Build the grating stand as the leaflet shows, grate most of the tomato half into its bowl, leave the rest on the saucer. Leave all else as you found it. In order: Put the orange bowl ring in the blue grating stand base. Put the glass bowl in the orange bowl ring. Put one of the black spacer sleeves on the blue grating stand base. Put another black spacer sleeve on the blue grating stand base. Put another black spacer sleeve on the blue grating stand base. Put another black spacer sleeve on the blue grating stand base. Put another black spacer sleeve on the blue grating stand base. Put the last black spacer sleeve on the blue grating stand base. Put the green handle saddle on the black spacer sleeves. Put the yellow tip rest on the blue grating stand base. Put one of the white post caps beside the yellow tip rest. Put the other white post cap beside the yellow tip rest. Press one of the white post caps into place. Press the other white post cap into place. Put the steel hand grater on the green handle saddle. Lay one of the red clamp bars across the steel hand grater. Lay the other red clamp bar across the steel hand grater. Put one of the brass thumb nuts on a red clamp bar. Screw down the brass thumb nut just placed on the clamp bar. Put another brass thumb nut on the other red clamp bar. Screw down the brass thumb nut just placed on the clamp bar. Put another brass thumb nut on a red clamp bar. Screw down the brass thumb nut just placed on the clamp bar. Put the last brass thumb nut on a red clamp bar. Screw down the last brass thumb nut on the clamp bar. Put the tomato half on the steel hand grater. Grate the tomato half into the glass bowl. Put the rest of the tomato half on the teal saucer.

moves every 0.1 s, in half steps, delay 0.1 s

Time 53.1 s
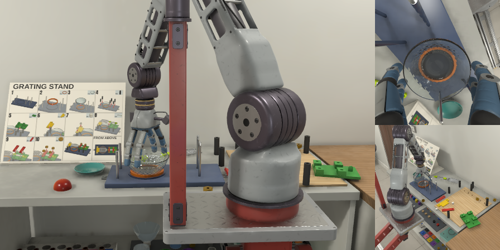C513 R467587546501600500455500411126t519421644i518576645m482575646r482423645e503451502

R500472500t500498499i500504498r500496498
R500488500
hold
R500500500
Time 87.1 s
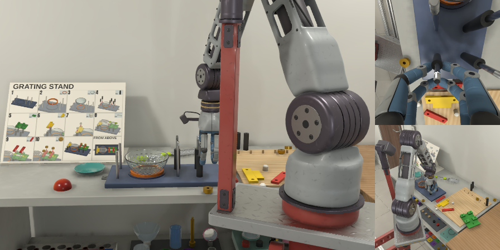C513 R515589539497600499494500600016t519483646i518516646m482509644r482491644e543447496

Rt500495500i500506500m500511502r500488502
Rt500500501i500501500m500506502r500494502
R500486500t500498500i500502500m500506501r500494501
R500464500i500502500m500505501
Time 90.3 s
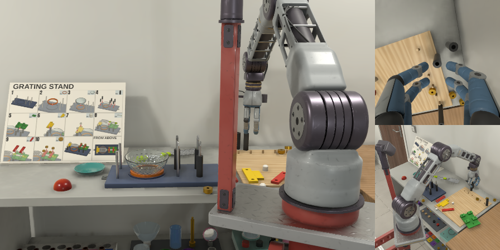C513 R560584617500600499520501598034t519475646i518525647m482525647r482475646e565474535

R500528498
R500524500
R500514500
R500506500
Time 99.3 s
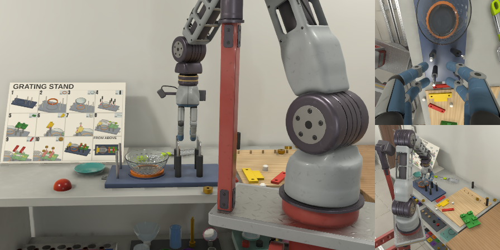C513 R500568543498600499500501600034t519475647i518525646m482525646r482475646e544443487

R562500591503532516500
R562510593503532518500
R562518593505532518500
R562520591507534516500
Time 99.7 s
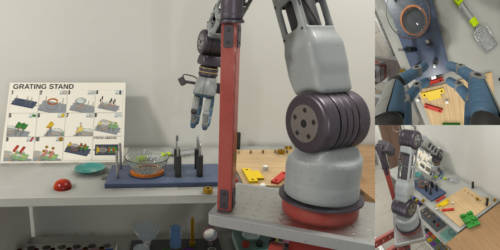C513 R511566561485599502522501598034t519475647i518525646m482525646r482475646e551444493

R562520591507534514500
R562520591507532516500
R562520591509532516500
R562520591511532515500
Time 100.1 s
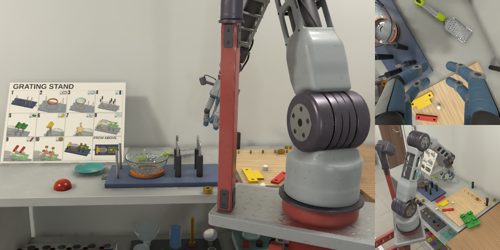C513 R523569580475596510543501590034t519475647i518525646m482525646r482475646e557448504

R560520591511534513500
R560520591511534513500
R560522589513532513500
R560520589513532513500
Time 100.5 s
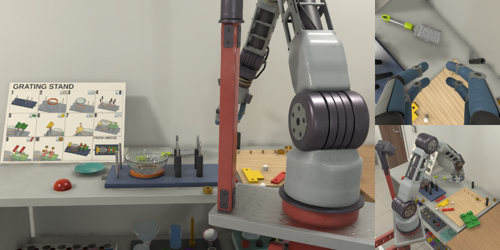C513 R535573599470592523563501578034t519475647i518525646m482525646r482475646e563454513

R558520589515532513500
R558520589516532511500
R547522570512526509500
R530522545508518504500
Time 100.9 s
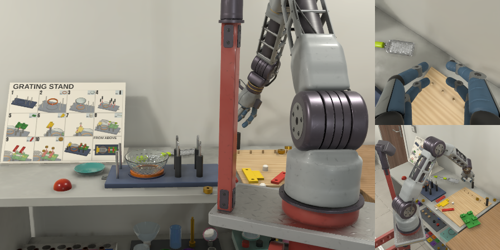C513 R547577617469587539578500562034t519475647i518525646m482525646r482475646e568460522

R515518523506510502500
R506510510
R502504504
hold
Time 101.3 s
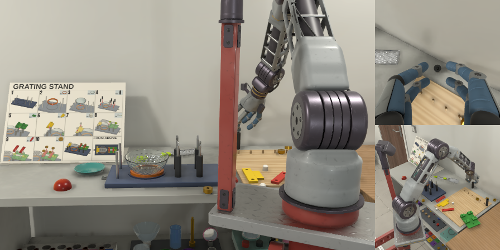C513 R552581624470584545584500555034t519475647i518525646m482525646r482475646e570464526

hold
R498514498
R496528500
R496538500
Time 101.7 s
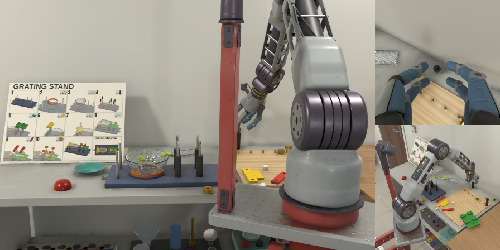C513 R551582624470584545583500555034t519475647i518525646m482525646r482475646e570465527

R498536500
R500536500
R500532500
R500532500
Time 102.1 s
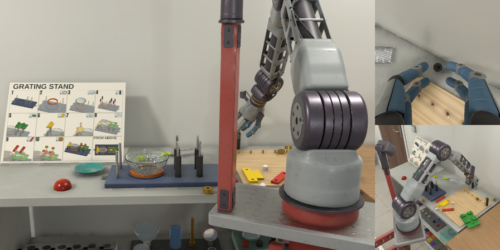C513 R551589624470584545583500555034t519475647i518525646m482525646r482475646e570468531

R500528500
R502518500
hold
R500502500
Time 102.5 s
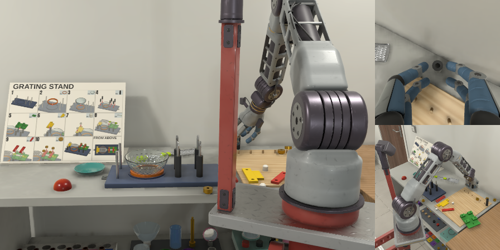C513 R551595624470584545583500555034t519475647i518525646m482525646r482475646e570472533

hold
hold
Rt500504500i500497500m500497500r500503500
Rt500507500i500493500m500494500r500506500
Rt500510500i500490500m500491500r500509500
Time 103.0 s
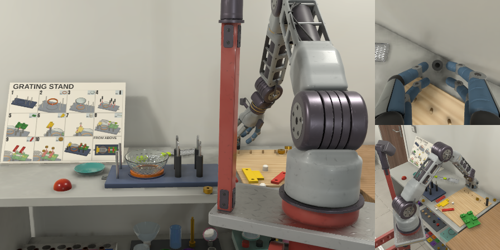C513 R551595624470584545583500555033t519476647i518525646m482525646r482476646e570472533

Rt500505500i500490500m500489500r500510500
Rt500505500i500495500m500496500r500504500
Rt500501500i500500499m500496500r500504500
Rt500507498i500492497m500494498r500506498
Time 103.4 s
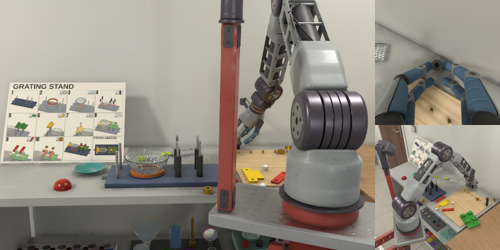C513 R551595624470584545583500555017t519483647i518516647m482515646r482485646e570472533

Rt500516493i500477490m500480491r500520491
Rt500525487i500464481m500469482r500531482
Rt500526486i500463478m500472482r500529482
R498488498500498500500t500526486m500475485r500525484
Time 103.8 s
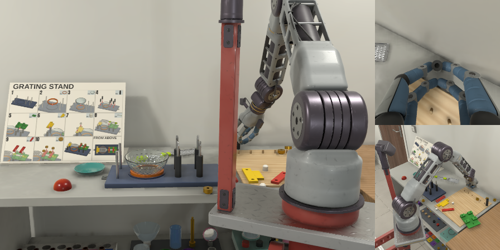C513 R551595624470584545583500555013t519486646i518515646m482506642r482495643e570472533

R494468494500494500500t500525487i500464479m500476486r500524485
R479454481500474500500i500464480
R454456464500446500500
R432464447500424500500i500465480m500477486r500523486
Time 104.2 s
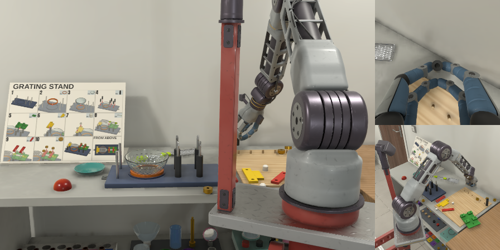C513 R549590623467584543579500561012t519486646i518514646m482505642r482495642e570469531

R421474436500410500500t500524488i500466481
R415480432498404500500t500523488m500478487r500522487
R413484432498402502500
R411484434498402502500i500467482m500479488
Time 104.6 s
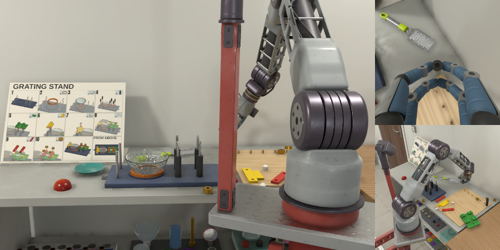C513 R534584610449584518533500594012t519486646i518514646m482505642r482495642e568467529

R411484434500402502500t500523489r500521488
R409486432500402500500
R409484432498402500500
R409484432498402500500
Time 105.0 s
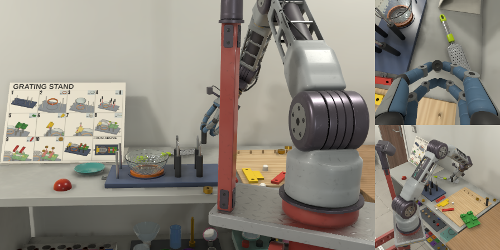C513 R514580593451584478458500591012t519486646i518514646m482505642r482495643e555472532

R409484432498402502500
R407484430498402502500t500522489i500468483m500480489r500520488
R407484432498404500500t500521490i500469484r500520489
R407482430500404500500m500481490r500519489
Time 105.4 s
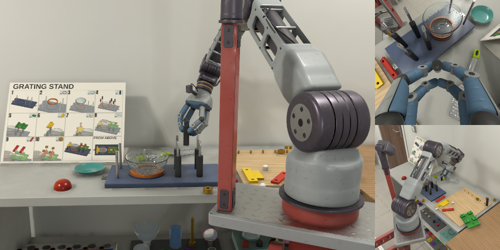C513 R499577581472584453414500551012t519486646i518514646m482505642r482495643e542477533

R407484428500404500500
R405484426500404500500i500470484
R405484428500404500500
R407484426498404500500t500520491i500470485m500482490r500518490
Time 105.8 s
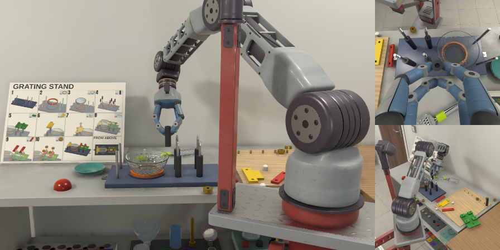C513 R481573566508584446401500486012t519486646i518515646m482505643r482495643e522482527

R407484424498404500500
R407484424500404500500
R409482424500404502500
R411482424500404500500t500519491i500472486m500484491r500517491
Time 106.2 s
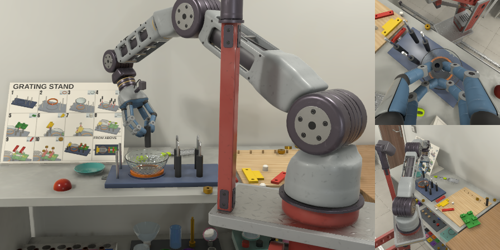C513 R461569550543584466438500422012t519486646i518515646m482505643r482495643e499486510

R411484424500406500500r500516491
R425490432500420500500i500473487m500485492r500516492
R448500452500442500500t500518492
R471506475500466500500
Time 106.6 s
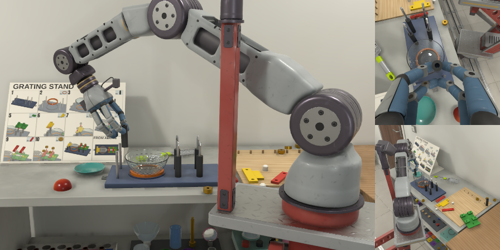C513 R446567537555583494489500401013t519486646i518515646m482505643r482495643e490486497

R485506487500484500500
R494504496500494502500i500474487r500515492
Ri500474488m500486493
Rt500517492r500514492
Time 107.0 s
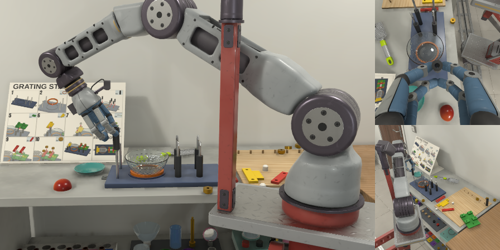C513 R442568534555584503505500400013t519486646i518515646m482505643r482495643e488486492

Ri500475488
hold
hold
R500504500
R500510500
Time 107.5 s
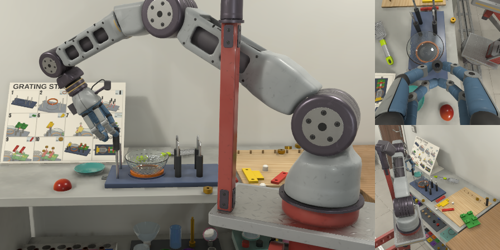C513 R442568534555584503505500400013t519486646i518515646m482506643r482495643e488486492

R500512500
R500510500
R500510500
R500510500
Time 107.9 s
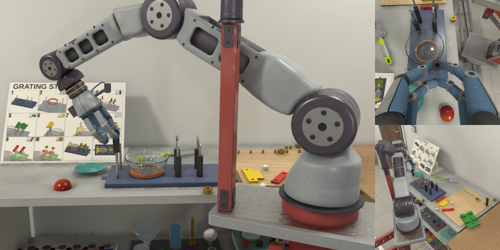C513 R442570534555584503505500400013t519486646i518515646m482506643r482495643e488487492

R500508500
hold
hold
hold
R500518500
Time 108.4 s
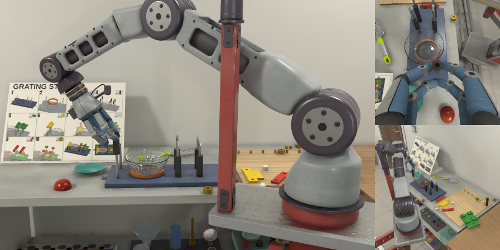C513 R442571534555584503505500400013t519486646i518515646m482506643r482495643e487487493

R500536500
R500552500
R500554500
R500556500
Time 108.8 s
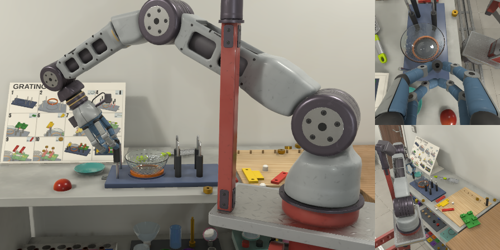C513 R442579534555584503505500400013t519486646i518515646m482506643r482495643e486490493

R500556500
R500546500
R500536500
R500518500
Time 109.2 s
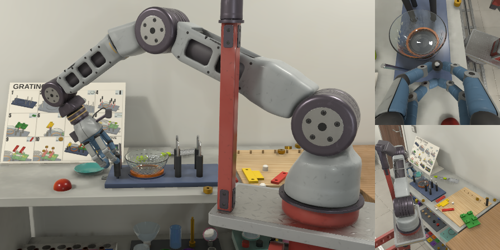C513 R442589534555584503505500400013t519486646i518515646m482506643r482495643e484495494

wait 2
Rt500513495i500480492m500489495r500511495
Rt500505498i500493497m500496498r500504498
Rt500499500i500501500m500501500r500499500
hold
Rt500499500
Rt500499500i500500499m500501500r500499500
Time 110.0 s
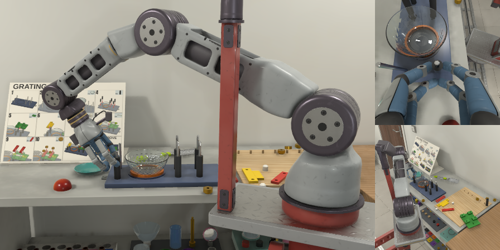C513 R442590534555584503505500400017t519484647i518517647m482507643r482493643e483496495

Rt500497500i500502500m500502500r500498500
Rt500493499i500507499m500509501r500490501
Rt500493500i500507500m500512502r500488502
Rt500496500i500505500m500512502r500488502
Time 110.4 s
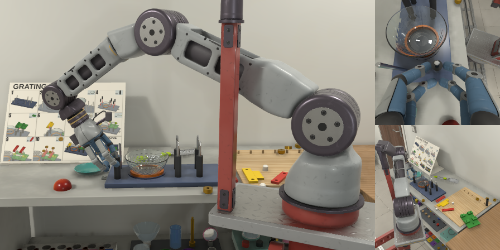C513 R442591534555584503505500400025t519479646i518520646m482512644r482488644e483496495

R500498500t500500501i500501500m500507502r500493502
R500482500t500498500i500502500m500507501r500493501
R500460500m500505501r500495501
R510432504
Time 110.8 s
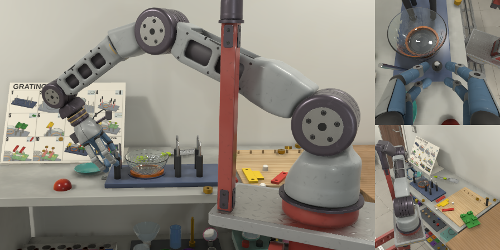C513 R442588534555584503505500400031t519476647i518524646m482522646r482478646e484495494

R522412511500502502500
R549412524500504504500
R573428533500506506500
R592450542500508508500
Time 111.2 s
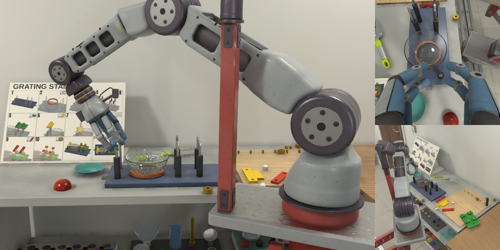C513 R451571538552585501503500400034t519475647i518525646m482525646r482476646e494480495

R600468545500510510500
R604484549500510510500
R606492549500510510500
R606498549500510510500
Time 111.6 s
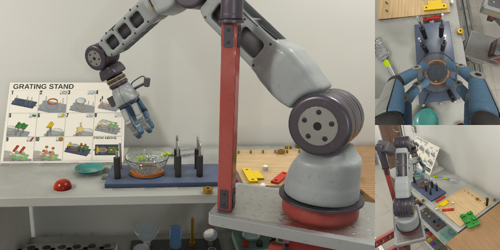C513 R469567546547588498497500400034t519475647i518525646m482525646r482475646e505469497

R606498549502510510500
R606498549502510510500
R606496549502508510500
R606498549502510510500
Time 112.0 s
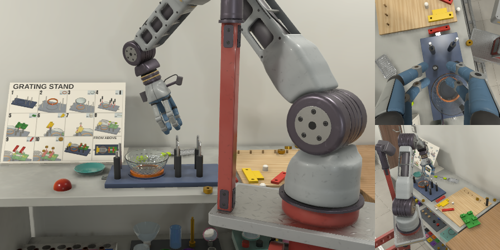C513 R490566556540592495490499401034t519475647i518525646m482525646r482475646e520460501

R604496547502510510500
R604496549502510510500
R606496549502508510500
R606498549504508508500
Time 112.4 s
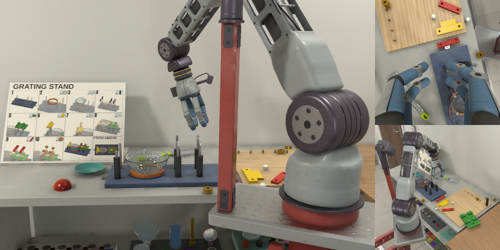C513 R511566566532594494483499401034t519475647i518525646m482525646r482475646e533455504

R606498547504510508500
R604498547504510510500
R606498549502510510500
R606498549504510508500
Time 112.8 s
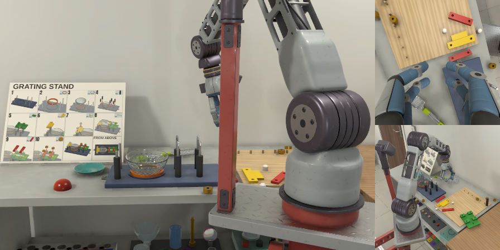C513 R533566575525597493477499403034t519475647i518525646m482525646r482475646e545452507

R606498549504510508500
R604498547504508510500
R606498549504508510500
R606498549504510508500
